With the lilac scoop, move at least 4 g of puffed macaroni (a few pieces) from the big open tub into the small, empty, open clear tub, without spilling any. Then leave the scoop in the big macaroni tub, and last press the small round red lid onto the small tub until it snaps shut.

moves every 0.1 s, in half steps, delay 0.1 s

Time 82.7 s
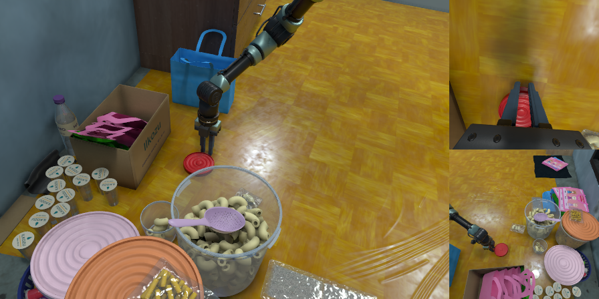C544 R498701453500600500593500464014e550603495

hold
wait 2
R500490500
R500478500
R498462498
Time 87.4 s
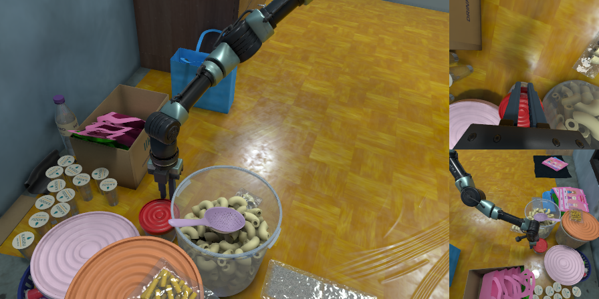C544 R473681386500600500598500480014e516590441

hold
hold
hold
hold
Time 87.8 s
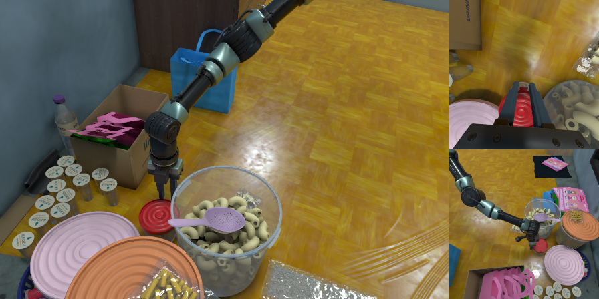C544 R473681386500600500598500480023e516590441

R500488500
R502474502
R502468502e489496526
R500466498498502500500e489494520
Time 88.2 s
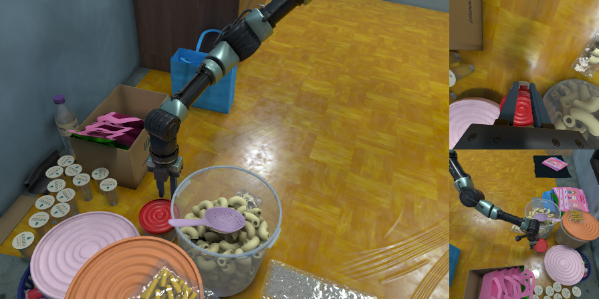C544 R473678386500600500598500480023e516590443

R495474478492510500500e496494504
R492488458484520497500
R490496447480524497500
R489496445480524497500
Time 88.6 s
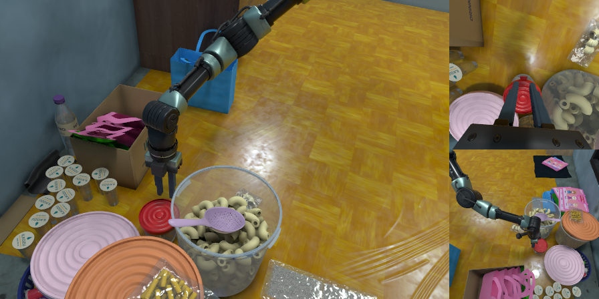C544 R472673381500600493596498472023e515589444

R490502451482522497500
R492506464486518497500
R497512480
R498514494
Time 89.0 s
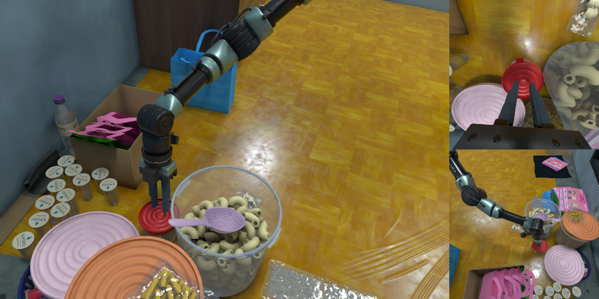C544 R470674371500598480590491457023e515588439

hold
hold
hold
R500502500
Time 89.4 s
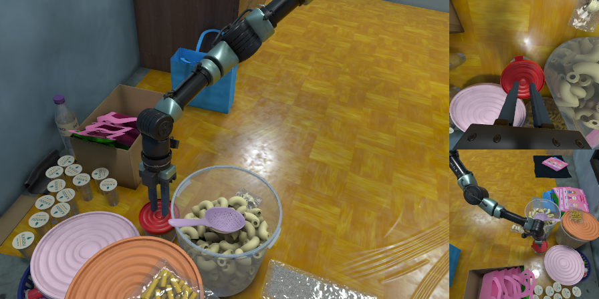C544 R470675370500598480590491457023e516588437

hold
hold
hold
R500502500
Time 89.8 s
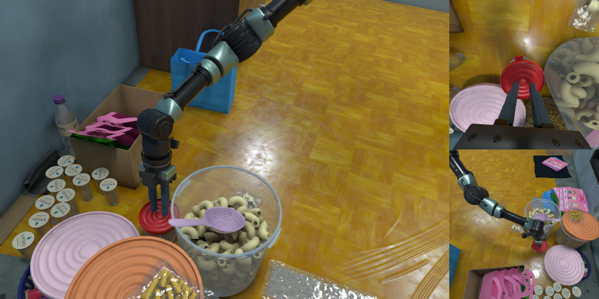C544 R470676370500598480590491457023e516588437

R500506500498500500500
R500508500
R500508500
R500508500
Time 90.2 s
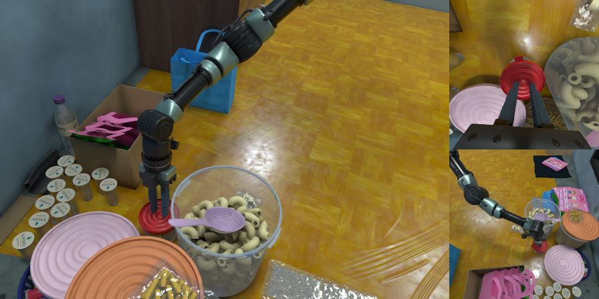C544 R470677370500598479590490457023e516588437

R500508500
R500512500500502500500
R500516500
R502518500
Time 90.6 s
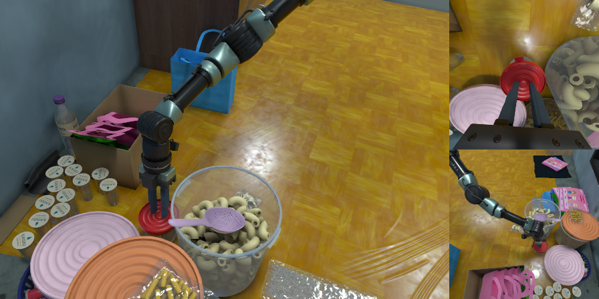C544 R470677370500598479590491456022e516588436

R504522500
R502502500500500500500
hold
R502502500
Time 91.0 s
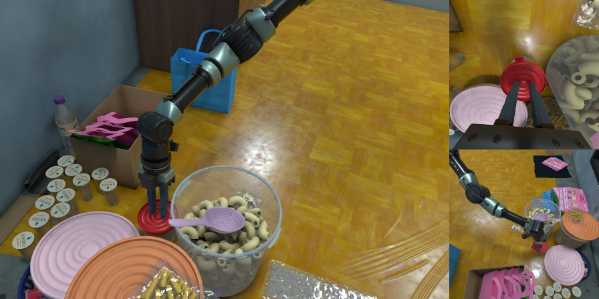C544 R469677370499598480589492456023e516588436

R502504502498500498500
hold
hold
hold
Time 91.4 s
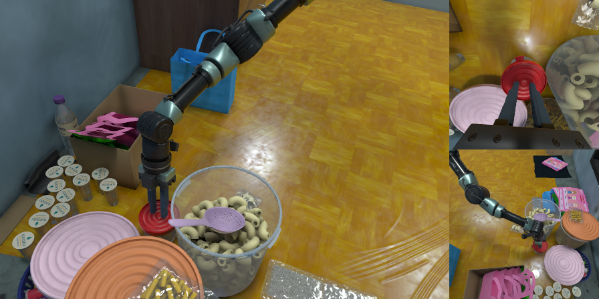C544 R469677370499598479589491456023e516588436

hold
hold
hold
hold
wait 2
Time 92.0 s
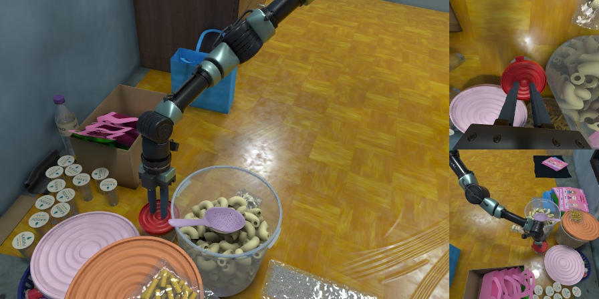C544 R469677370499598479589491456023e516588436

R504492500498502498521
R504478500494510496500
R496466502488524495500
R488464501482536493500
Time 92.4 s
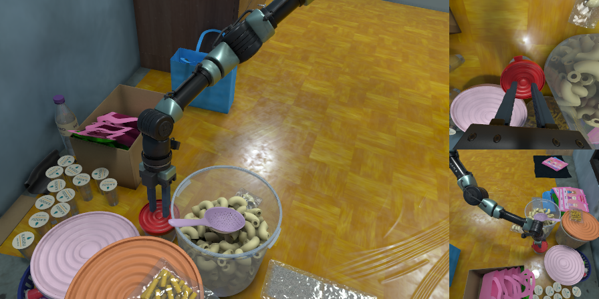C544 R470675370500597477588489453037e516589439

R482474501474548491500
R476482503468560489500
R472486505467564488500
R470488505467564488500
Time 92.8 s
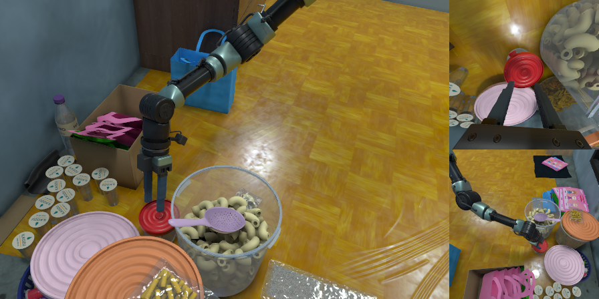C544 R466669371495591460564472429044e520596450

R470488505467564488500
R468490507467564488500e543530520
R468496507467566488500e541528512
R466504504467566488500
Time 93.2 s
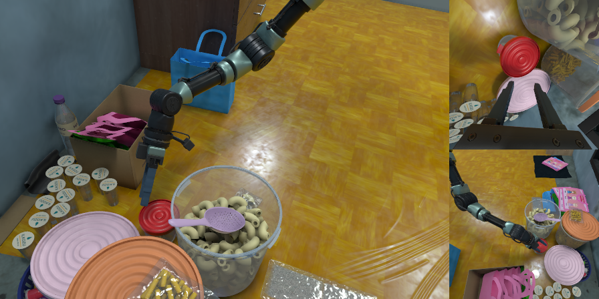C544 R459666372478580444521448417044e530604456

R466508504467564488500
R466510504468564489500
R468512507470560489500
R474518507472554491500
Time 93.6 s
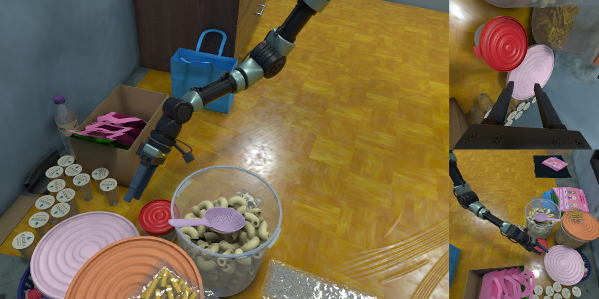C544 R451668373456568442476429434044e538608455

R484530505480538493500
R492542502488522495500
R496546502494514498500
R500546500496508500500
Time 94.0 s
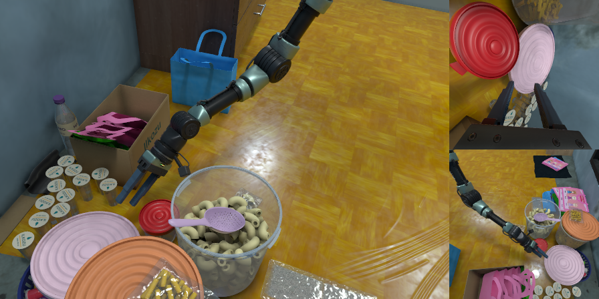C544 R447674374443563447455422456044e540609451

R500536500498504500500
R500522500
R500512500
hold
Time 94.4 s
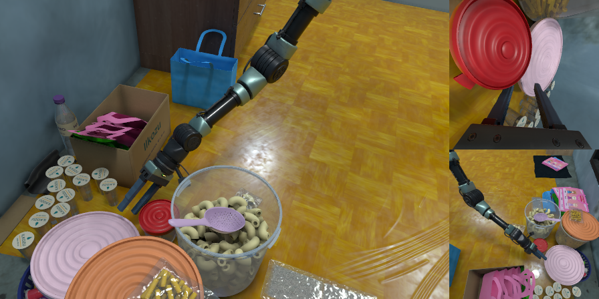C544 R447682374441562448453421460044e538607448

hold
hold
hold
R500504500
R500508500e500508502
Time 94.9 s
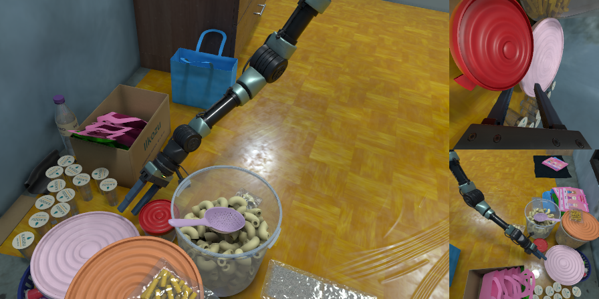C544 R447683374441562448453421460044e537607447

hold
hold
hold
hold
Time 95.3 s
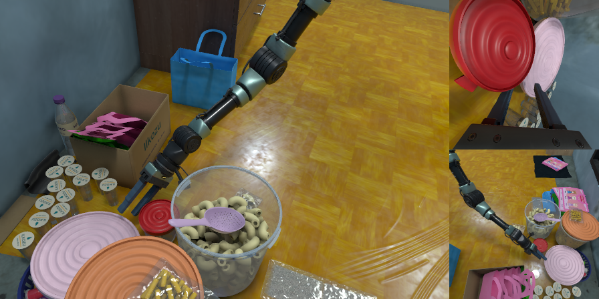C544 R447684374441562448453421460044e537608447

hold
hold
hold
R496504498
R490510494500502500500
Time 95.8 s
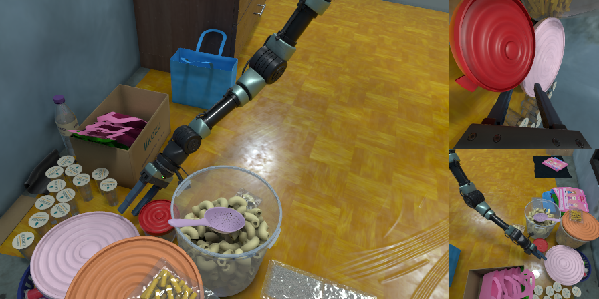C544 R447684374441562448453421460044e537608447

R487512487
R485514483
R489514485
R488508493
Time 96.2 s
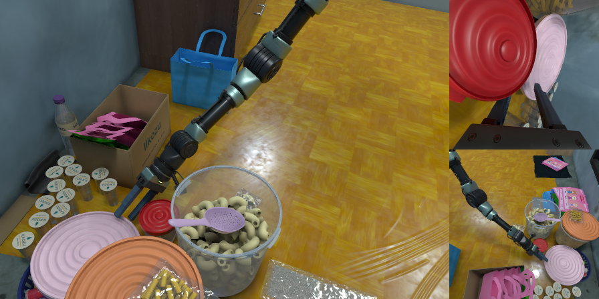C544 R444686372440562449453421460044e531604442

R490502500
hold
hold
hold
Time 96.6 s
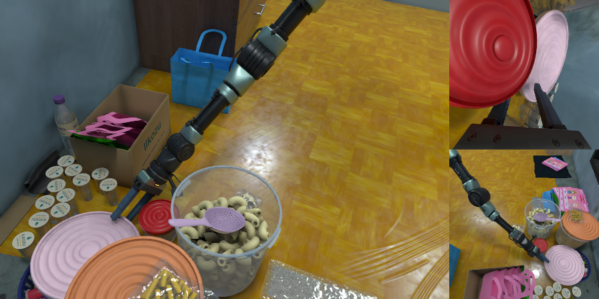C544 R442687371440562449453421460044e527600438

R500502500500500500497
hold
hold
R500500498500500500497
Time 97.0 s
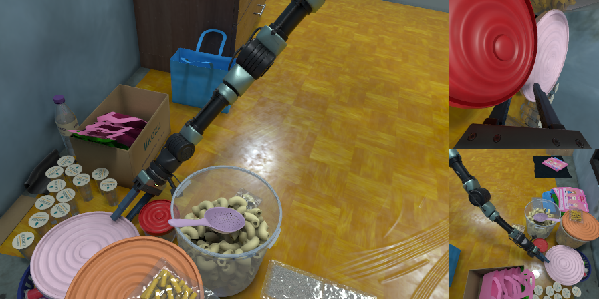C544 R442688371440562449453421460041e527599437

hold
R500498500500500502497
hold
R500500500500500500497
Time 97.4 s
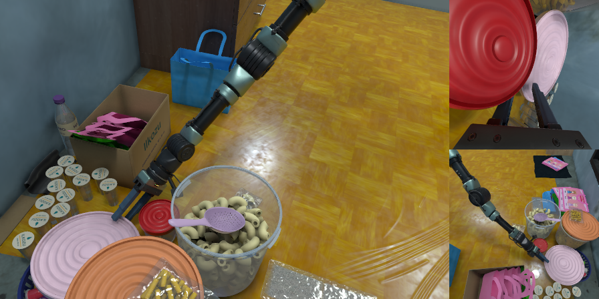C544 R442687371440561449453421460035e527599437

R500500500
R500500500500500500497
hold
R500500500500500500497
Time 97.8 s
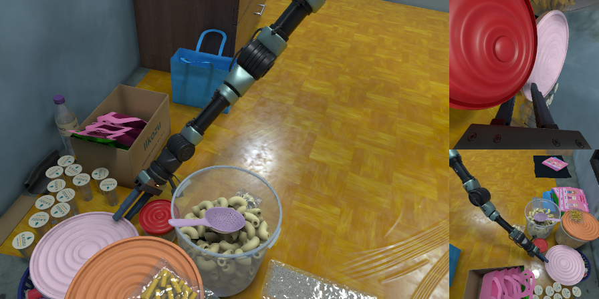C544 R442687371440561449453421460029e527600437

hold
R500500500500500500497
hold
R500500500500500500497
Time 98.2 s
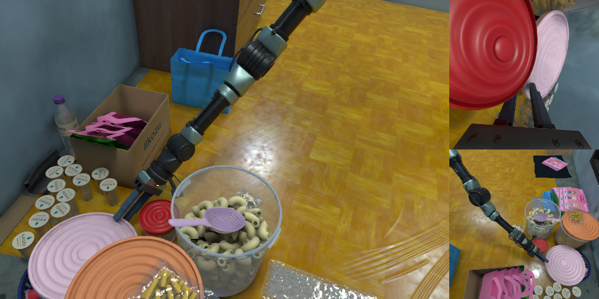C544 R442687371440561449453421460023e527600437

hold
R500500500500500500497
hold
R500502500500500500497
